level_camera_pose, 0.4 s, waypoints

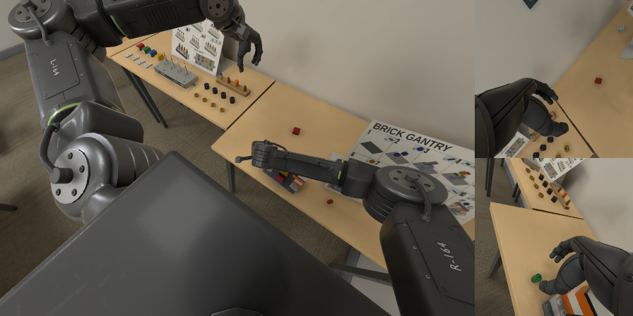R 73 584 324, 0 100 -1, 6 1 100, 45, tips 13 11 104, 20 68 106, 5 68 105, -8 34 55, -18 33 50. L 34 291 486, 0 100 0, -74 0 -68, 44, tips 13 -11 105, 20 -67 105, 5 -68 105, -8 -33 55, -18 -33 50. Base. Camera 1423, 0 88 48, 100 0 0
R518646331500600499506501600045t500500500i500500500m500500500r500500500l500500500 L509573371500600500426500432044t500500500i500500500m500500500r500500500l500500500 B500500500

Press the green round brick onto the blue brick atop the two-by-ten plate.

R518650331500600500506500600045t499500500m501500500 L509573371500600500426500432045l501500500 B499500500
